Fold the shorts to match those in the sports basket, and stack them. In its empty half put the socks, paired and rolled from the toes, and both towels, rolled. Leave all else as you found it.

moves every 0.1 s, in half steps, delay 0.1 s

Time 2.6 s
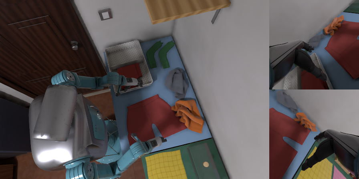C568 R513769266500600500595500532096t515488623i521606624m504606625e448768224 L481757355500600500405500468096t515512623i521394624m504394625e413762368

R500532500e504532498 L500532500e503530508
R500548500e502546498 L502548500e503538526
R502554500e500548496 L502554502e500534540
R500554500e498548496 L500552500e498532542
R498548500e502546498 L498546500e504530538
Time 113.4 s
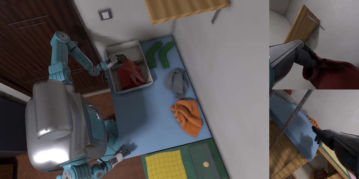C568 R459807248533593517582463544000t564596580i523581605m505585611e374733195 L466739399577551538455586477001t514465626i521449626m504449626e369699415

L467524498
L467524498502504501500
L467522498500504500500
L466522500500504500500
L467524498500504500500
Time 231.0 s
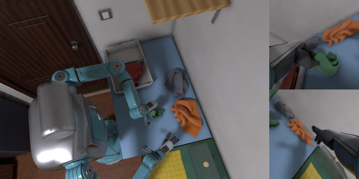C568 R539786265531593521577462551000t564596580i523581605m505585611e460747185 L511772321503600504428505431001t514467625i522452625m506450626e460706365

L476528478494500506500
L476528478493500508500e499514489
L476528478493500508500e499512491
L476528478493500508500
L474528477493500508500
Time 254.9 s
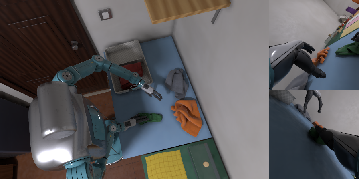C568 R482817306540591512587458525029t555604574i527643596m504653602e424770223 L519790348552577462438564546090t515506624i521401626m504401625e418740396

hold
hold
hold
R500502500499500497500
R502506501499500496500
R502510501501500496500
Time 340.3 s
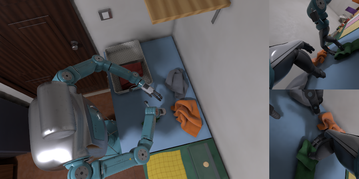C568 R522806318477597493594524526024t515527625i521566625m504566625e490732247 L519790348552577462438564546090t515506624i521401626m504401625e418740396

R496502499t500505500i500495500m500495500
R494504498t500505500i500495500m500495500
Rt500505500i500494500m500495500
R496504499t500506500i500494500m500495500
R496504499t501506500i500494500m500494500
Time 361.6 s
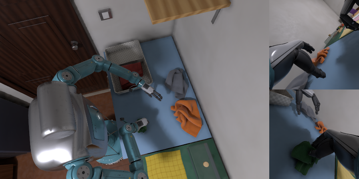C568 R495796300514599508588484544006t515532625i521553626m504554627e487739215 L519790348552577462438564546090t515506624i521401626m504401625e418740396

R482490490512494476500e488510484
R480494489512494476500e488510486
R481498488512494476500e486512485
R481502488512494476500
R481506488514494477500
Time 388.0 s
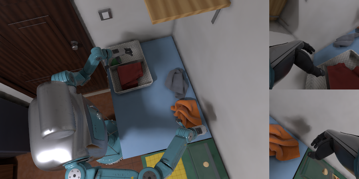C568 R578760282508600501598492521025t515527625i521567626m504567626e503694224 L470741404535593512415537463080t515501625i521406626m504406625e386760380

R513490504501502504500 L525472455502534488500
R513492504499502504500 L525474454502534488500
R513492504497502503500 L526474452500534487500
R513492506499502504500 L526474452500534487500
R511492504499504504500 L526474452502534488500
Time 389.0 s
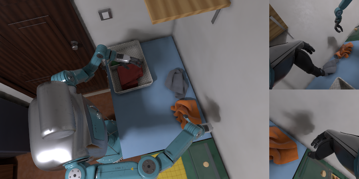C568 R584756284501600500599499517025t515527625i521568626m504567626e502696235 L484727378554583488419556517080t515501625i521406626m504406625e396757385

L509492484
L504498495501504498500
hold
hold
hold
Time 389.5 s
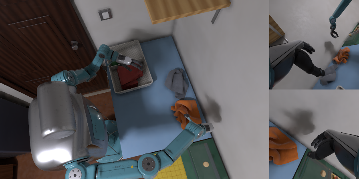C568 R584756284501600500599500516025t515527625i521568626m504567626e502696236 L486726375556582484422558523080t515501625i521406626m504406625e398757385

R499508502e501512498 L500506500e493500510
R500520500e504532493 L500518500499500502500e483506522
R500536500e507552490 L500532500e480514529
R502546501e508564488 L502544501e476524528
R503554499499500502500e508572488 L502554501e474530523
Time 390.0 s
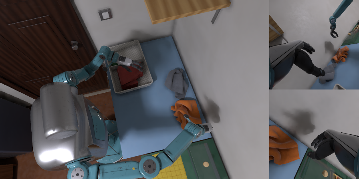C568 R584761284500600500599500516025t515527625i521568626m504567626e503702235 L486731375555582484421557523080t515501625i521406626m504406625e395758388

R500552500e508568488 L500552500e479532519
R500550500e509564486 L500548500e484534516
R500544500e509560486 L502544501e489532515
R500542500e509556486 L500540500e493530517
R500540500e510556489 L500540500e493532515
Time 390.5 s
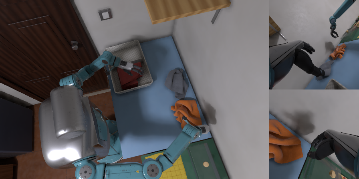C568 R584776284500600499599500516025t515527625i521568626m504567626e506723231 L487745375555582484421557523080t515501625i521406626m504406625e389768394

R500542500e510558489 L500542500e493532515
R500544500e510560489 L500544500e491532514
R500546500e509562490 L500546500e491532514
R500542500e509562490 L500542500e493532515
R500540500e509562490 L500540500e493532515
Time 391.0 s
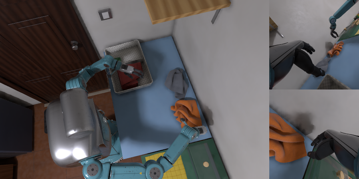C568 R584787284500600499599500516025t515527625i521568626m504567626e508739228 L487757375555582484421557523080t515501625i521406626m504406625e387777398

R500542500e509564492 L500542500e493530515
R500542500e509566492 L500542500e491528514
R500536500e508566494 L500538500e491526516
R500526500e508564494 L498528499e494520519
R500516500501500498500e505552497 L498516499e494508519
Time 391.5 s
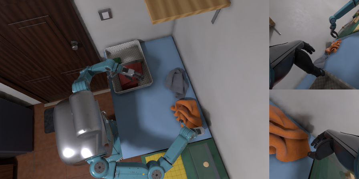C568 R584796284500600499599500516025t515527625i521568626m504567626e510752227 L486766375555582484421557523080t515501625i521406626m504406625e385783401

R500504500e499530502 Le494496513
Re499510504 L498500499
hold
R500504500
hold
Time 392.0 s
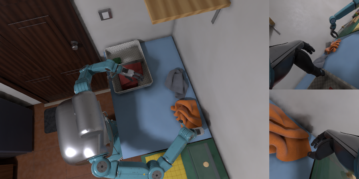C568 R584797284501600500599499516025t515527625i521568626m504567626e511759227 L486767375555582484421557523080t515501625i521406626m504406625e384783404

hold
R502510501 L500502500
R504522501
R504528501
R504528501
R504530501500498500500
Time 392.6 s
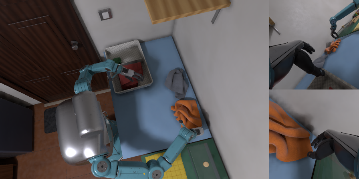C568 R585800284500600500599500516025t515527625i521568626m504567626e510761227 L486767375555582484421557523080t515501625i521406626m504406625e384783404

R504530501
R502520501
hold
R500502500
hold
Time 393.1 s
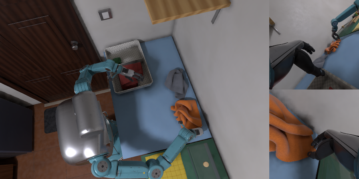C568 R585806284500600500599500517025t515527625i521568626m504567626e510763228 L486767375555582484421557523080t515501625i521406626m504406625e384783404

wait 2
R500502500
R500504500
R500506500499500502500
hold
R499504502
R500504500
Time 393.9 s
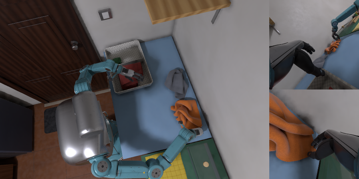C568 R585807284500600500599500517025t515527625i521568626m504567626e510763229 L486767375555582484421557523080t515501625i521406626m504406625e384783404

R500504500
Rt500499500
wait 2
Rt499501500i500498500m500498500
Rt500505500i500494500m500494500
R500504500
Rt500505500i500494500m500494500
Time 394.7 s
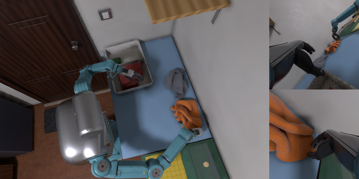C568 R585807285500600500599500517020t515529625i521564626m504564626e510763229 L486767375555582484421557523080t515501625i521406626m504406625e384783404

Rt500505500i500493500m500494500
R500506500t500505500i500493500m500494500
Rt500505500i500493500m500494500
Rt500506499i500492499m500494499
Rt500506500i500492499m500494500
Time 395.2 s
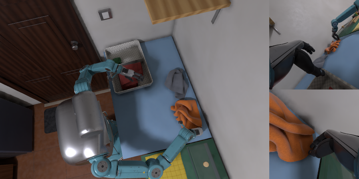C568 R586807285500600500599500517005t515535625i521556626m504556626e509763229 L486767375555582484421557523080t515501625i521406626m504406625e384783404

Rt500506500i500493499m500494500
Rt500505500i500495499m500495500
Rt499507500m500495500
Rt499507499
Rt500508498m500498499
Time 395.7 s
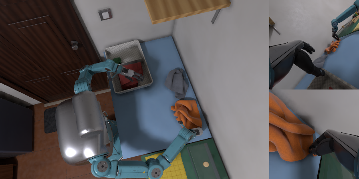C568 R586807285500600500599500517000t515539626i521549625m504549626e509763229 L486767375555582484421557523080t515501625i521406626m504406625e384783404

Rt501516494i499490496m501495497
Rt502526490i498484493m501492495
Rt503532487i497481491m501490495
hold
hold
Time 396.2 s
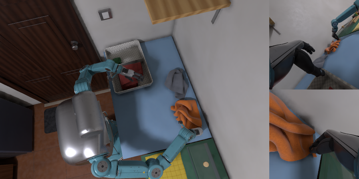C568 R585807285500600500599500517000t513543625i521548625m504545625e509763229 L486767375555582484421557523080t515501625i521406626m504406625e384783404

R501506498t505529487
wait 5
R501508498
hold
R501506498
hold
hold
hold
hold
R498486499
R494466498
R489442501
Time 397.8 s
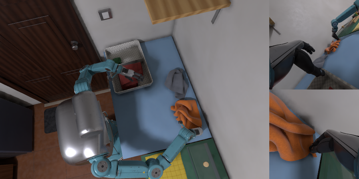C568 R585807285499600499599501517000t514544625i521549625m504545625e510763229 L486767375555582484421557523080t515501625i521406626m504406625e384783404

R480428502501500498500
R472424508502494494500
R465432510502486492500t501500500i500499500m500504501
R453436516502480492500t501499499i500501500m500506500
R443440522503478490500t501499499m500505500
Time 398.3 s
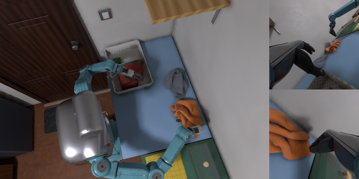C568 R580789286503600501598496521000t514544625i522550625m504545625e510759224 L486767375555582484421557523080t515501625i521406626m504406625e384783404

R436442523505478491500e497490470
R431446524505480491500t501511496i498492497m500499499e498490474
R429448525503480490500t501508498i499494498m500499500e498490479
R429452524503478490500t501505499i499497499m500500501
R431454520506478489500t501502499i500498499
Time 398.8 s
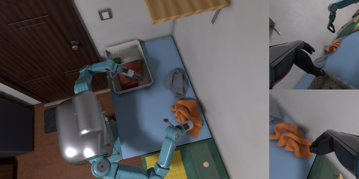C568 R561773293513599506590485541000t514543624i521551626m504550625e510757215 L486767375555582484421557523080t515501625i521406626m504406625e384783404

R432458514509478486500t501502499i500499499
R433460512511478485500t501502499
R434462510514478483500i500498499m500500499
R432464508514476483500t501504498i500497499
R435466506512478483500
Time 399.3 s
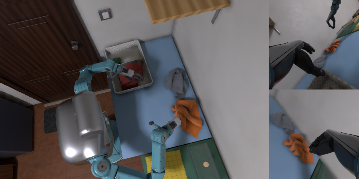C568 R543762297525595519577468556000t514542624i522552625m504550625e507758208 L486767375555582484421557523080t515501625i521406626m504406625e384783404

R446476504509482486500m500499500
R460484502507486490500
R479492500
hold
hold
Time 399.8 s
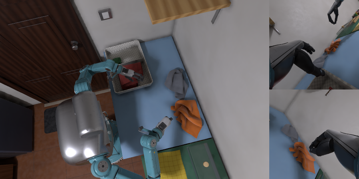C568 R533757297531591529566458562000t514543624i522551625m504549625e505759204 L486767375555582484421557523080t515501625i521406626m504406625e384783404

hold
R500500500t500503499
R500498500
R500496500 L500502500
R500490500e496496501 Le494498492
R500486500e493494502
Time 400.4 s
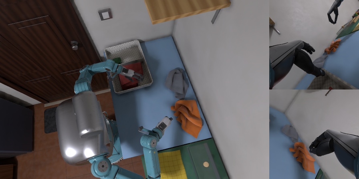C568 R533756297531591529566458562000t514542624i522551625m504549625e505758204 L486767375555582484421557523080t515501625i521406626m504406625e384783403

R498482499e492490504 Le489490488
R497480501e492486504 Le487488487
R499474502i500498500e491482503 Le486486485
R500470500501500498500e489478501 L500502500e485484482
R500468500e489474501 Le485482482
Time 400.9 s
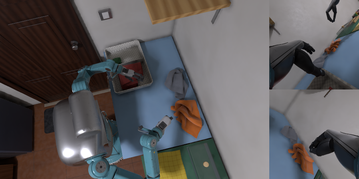C568 R533751297531591529566458562000t514542624i522551626m504549625e503755205 L486767375555582484421557523080t515501625i521406626m504406625e382781400

R500464500e489470503 Le483478482
R500462500e489466503 Le483474482
R498460499e487464502 Le481472479
R500458500i499498499e487462502 Le481470479
R500456500e489460503 Le483468480
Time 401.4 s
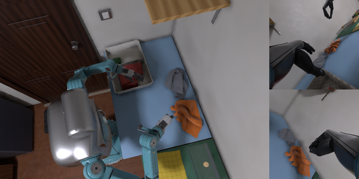C568 R533740297531590529566457562000t514542624i522551626m504549625e500744206 L486767375555582484421557523080t515501625i521406626m504406625e377773394

R500456500e489460503 Le485468482
R500454500e490460505 Le485466482
R502454501i500498499e490460505 Le487466483
R500454500e491460503 Le488466486
R500456500e491460503 Le488466486
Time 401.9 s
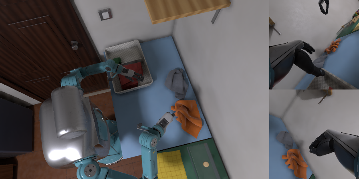C568 R533728297531590529566457562000t514542624i522551626m504549625e497734207 L486768375555582484421557523080t515501625i521406626m504406625e373764390

R500456500e491460503 Le490464486
R500458500e491460503 Le490464486
R500460500e491462503 Le491464489
R502462501e491464503 Le493464489
R502464501e489464501 L500498500e493464489
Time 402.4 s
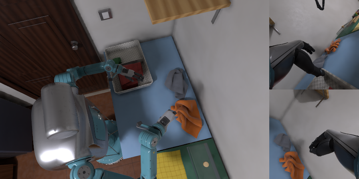C568 R533717297531591529566457562000t514542624i522551625m504549625e494723208 L486768375555582484421557523080t515501625i521406626m504406625e371754387

R500468500e491468501 Le495468490
R500472500e493476502 Le496474492
R500476500e496480505 Le497480495
R500478500e496482505 Le497482495
R500484500e497486503
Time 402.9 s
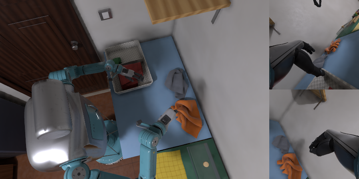C568 R533709297531590529566457562000t514542624i522551625m504549625e493717209 L486767375555582484421557523080t515501625i521406626m504406625e371748385

R500488500e497492503 L500498500
R500492500e499496504 L500498500
Re499500504
hold
hold
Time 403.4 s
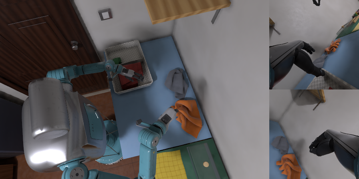C568 R533707297531590529566457562000t514542624i522551625m504549625e492716210 L486767375555582484421557523080t515501625i521406626m504406625e370746384

R506518508499504504500
R512538516496508507500t500497500i500504501m500506501
R518558529494512511500t500484501i502517502m499519503
R522572536492516512500t500477500i501527501m499523502
R524578543491518514500t500476500i499519500m500522500
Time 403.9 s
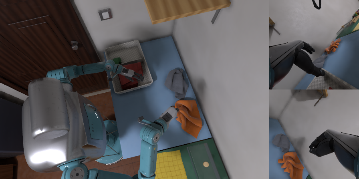C568 R535714301528593525571462560002t514539624i522556626m504555626e492718214 L486767375555582484421557523080t515501625i521406626m504406625e370746384

R525578546491518514500i498512498m501512498
R526574548491518514500t500493500
R528570551490518511500
R529566553492518512500t501500500i500501500
R530566556492518512500t501501500
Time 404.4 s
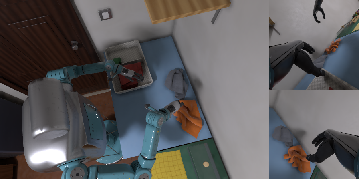C568 R541734312519597513584477550046t514516624i521577625m504576625e491722230 L486767375555582484421557523080t515501625i521406626m504406625e370746384

R532562558491518514500i500499500
R531558560491516516500
R525544552494512513500
R519530538497508510500
R512514521498504506500
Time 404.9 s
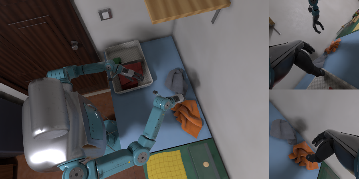C568 R549751328506600503592493538045t515517624i521577625m504577625e489717255 L486767375555582484421557523080t515501625i521406626m504406625e370746384

hold
hold
hold
hold
R500502500
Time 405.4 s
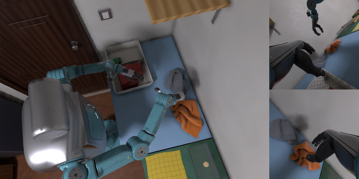C568 R550752329504600502593495537045t515517624i521577625m504577625e489716257 L486767375555582484421557523080t515501625i521406626m504406625e370746384

R500506500 L500498500
R500510500e497516501 Le499508504
R500514500e497528503 L500498500501500498500e499514504
R500520500e499534504 Le500520506
R500524500e499536504 Le500520506
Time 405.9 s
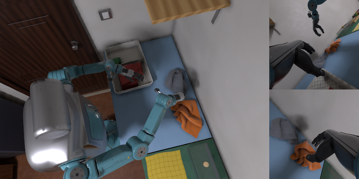C568 R550755329504600502593495537045t515517624i521577625m504577625e488719257 L486767375555582484422558523080t515501625i521406626m504406625e370747385

R500530500e499540504 Le502524507
R499534502e499544504 Le504528508
R500536500e501550503 L500498500e505532510
R500540500e501554503 Le505534510
R500542500e501554503 Le507534511
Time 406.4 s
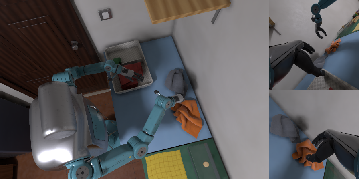C568 R550765329504600502593495537045t515517624i521577625m504577625e488733258 L486767375555582484422558523080t515501625i521406626m504406625e371756387

R500544500e501554504 Le508534513
R500544500e501556504 Le508534513
R502546501e501556504 Le510534514
R502544501e501556503 Le512534514
R500544500e501558503 Le512534516
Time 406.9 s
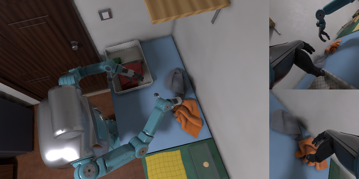C568 R550775329504600502593495537045t515517624i521577625m504577625e488745258 L486767375555582484422558523080t515501625i521406626m504406625e373763390

R498544499e503558503 L500500500e513534517
R500542500e503558505 Le515534518
R500538500e504556506 Le515532518
R500536500e504554506 L500502500e515530519
R500532500e503548505 Le515526518
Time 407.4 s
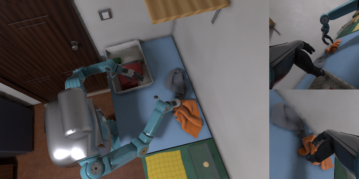C568 R550787329504600502593495537045t515517624i521577625m504577625e489763260 L486767375555582484422558523080t515501625i521406626m504406625e377774395

R500528500e500542506 Le514522515
R500522500e500534506 Le511518512
R500518500e498528506
R500514500e496520505 L500502500
R500510500e494514504
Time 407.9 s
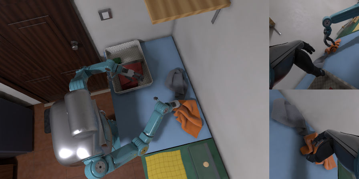C568 R550792329504600502593495537045t515517624i521577625m504577625e489771261 L486767375556582484422558523080t515501625i521406626m504406625e380778398

Re494508504 L500502500
hold
hold
hold
R497508503500506500500t500505500i500496500m500496500
R496514505499514502500t500506500m500498500e501496504
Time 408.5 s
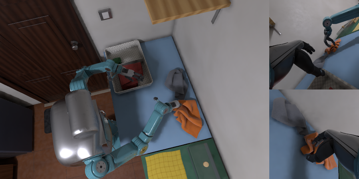C568 R550793329504600502593495536045t515517624i521576625m504576625e488773262 L486767375556582484422558523080t515501625i521406626m504406625e380778399

R498522508499522504500t500501500i500498500e506490508
R499528508499526504500t500502500i500498500m500499500e507484511
R498532508498528506500t501510498i499493499m500495499e505484512
R499530504499526504500t500502500i500498500m500499500e506484513
R503530503499516502500t500507499i500495499m500497499e509486505
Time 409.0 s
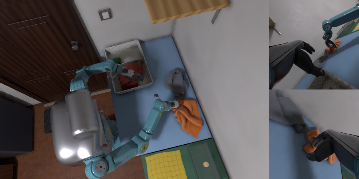C568 R549799331502600500598498518035t515522624i521571625m504573625e489770264 L486767375556582484422558523080t515501625i521406626m504406625e380778399

R510528503t499495501i500503500m500501500e511488497
R512522502e509490497
R510516501t500495501i500504501m500501501e507492498
R506508502e505494497
Re503498499
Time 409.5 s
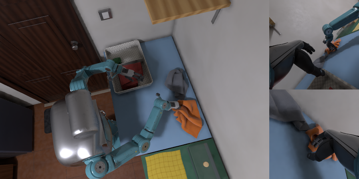C568 R551805332501600500599499511035t515522624i521571625m504572625e491767265 L486767375556582484422558523080t515501625i521406626m504406625e380778399

hold
Rm500501500
hold
R500502500
R500504500
R500506500
hold
R500504500
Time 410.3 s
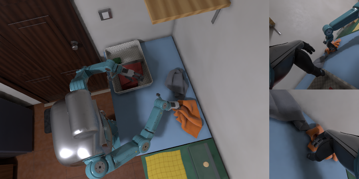C568 R551806332501600500599499511036t515521624i521572626m504572625e492767264 L486767375556582484422558523080t515501625i521406626m504406625e380778399

R500504500
hold
Rm500500501
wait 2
Rt500506500i500494500m500495500
hold
Ri500494500m500495500
Rt500505500i500494500m500495500
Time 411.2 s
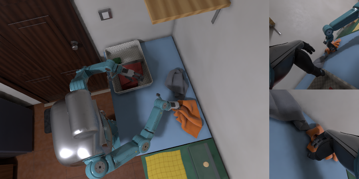C568 R551806332501600500599499511027t515526624i521567626m504569625e492767264 L486767375556582484422558523080t515501625i521406626m504406625e380778399

Rt500504500i500494500m500495500
Rt500504500i500494500m500495500
Rt500504500i500494500m500495500
Rt500505500i500494500m500495500
Rt500505500i500494500m500495500
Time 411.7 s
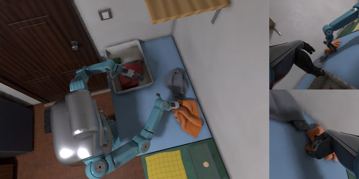C568 R551806332501600500599499511012t515532625i521558626m504561625e492767264 L486767375556582484422558523080t515501625i521406626m504406625e380778399

R498504499t500505500i500493500m500495500
R498506499t500505500i500493499m500495500
Rt500505500i500493498m500496500
Rt500505499i500494498m500496500
Rt500506499i500497499m500496500
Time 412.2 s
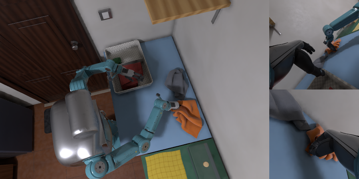C568 R551807332501600500599499511000t515538625i521549625m504555625e491767264 L486767375556582484422558523080t515501625i521406626m504406625e380778399

Rt500507500m500496501
Rt500506500m500496500
R500506500t500507499m500495500
Rt500507499m500495500
Rt501512496i499494498m500498499
